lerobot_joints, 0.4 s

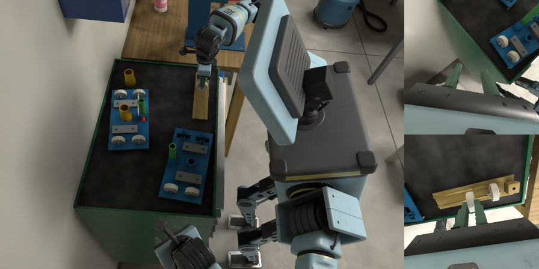R joints 134 76 -105 132 -80 92 -124, 348 -333 85, 1 0 -100, -1 -100 0, 15. L joints 140 81 -110 128 102 -60 -6, 424 281 124, 35 -44 -83, -79 -61 -1, 44. Torso joints 458. Base. Camera 381 518 1023, -4 -54 -84, -100 -4 7
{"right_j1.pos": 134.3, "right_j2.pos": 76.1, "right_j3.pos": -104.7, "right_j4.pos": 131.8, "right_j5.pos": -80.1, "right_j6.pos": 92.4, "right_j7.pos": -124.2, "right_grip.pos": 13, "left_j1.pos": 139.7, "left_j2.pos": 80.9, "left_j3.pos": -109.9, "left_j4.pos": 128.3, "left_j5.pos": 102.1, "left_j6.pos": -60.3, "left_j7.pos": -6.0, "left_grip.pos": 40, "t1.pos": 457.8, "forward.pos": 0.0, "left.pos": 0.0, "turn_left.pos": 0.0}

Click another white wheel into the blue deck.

{"right_j1.pos": 135.9, "right_j2.pos": 59.0, "right_j3.pos": -103.2, "right_j4.pos": 128.6, "right_j5.pos": -74.7, "right_j6.pos": 88.9, "right_j7.pos": -109.1, "right_grip.pos": 0, "left_j1.pos": 140.2, "left_j2.pos": 81.0, "left_j3.pos": -109.5, "left_j4.pos": 128.4, "left_j5.pos": 102.3, "left_j6.pos": -60.7, "left_j7.pos": -5.9, "left_grip.pos": 40, "t1.pos": 456.2, "forward.pos": 0.0, "left.pos": 0.0, "turn_left.pos": 0.0}
